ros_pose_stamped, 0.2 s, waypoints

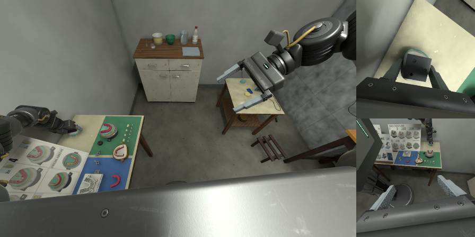R 382 -190 461, -5 78 -63, 98 17 12, 110. L 566 650 20, 24 5 -97, 21 -98 0, 66. Base. Camera 122 -6 723, 56 -5 -83, -9 -100 0
right_pose: {position: {x: 0.3823, y: -0.1895, z: 0.4609}, orientation: {x: -0.561, y: -0.706, z: -0.319, w: 0.291}}
right_gripper: {position: 0.1100}
left_pose: {position: {x: 0.5656, y: 0.6497, z: 0.0203}, orientation: {x: -0.987, y: -0.103, z: -0.123, w: 0.013}}
left_gripper: {position: 0.0661}
base: {forward: 0.0000, left: 0.0000, turn_left: 0.000}

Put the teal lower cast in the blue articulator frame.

right_pose: {position: {x: 0.3816, y: -0.1899, z: 0.4612}, orientation: {x: -0.561, y: -0.706, z: -0.319, w: 0.291}}
left_pose: {position: {x: 0.5656, y: 0.6402, z: 0.0670}, orientation: {x: -0.987, y: -0.092, z: -0.129, w: -0.003}}
left_gripper: {position: 0.0563}
base: {forward: 0.0002, left: 0.0000, turn_left: 0.000}
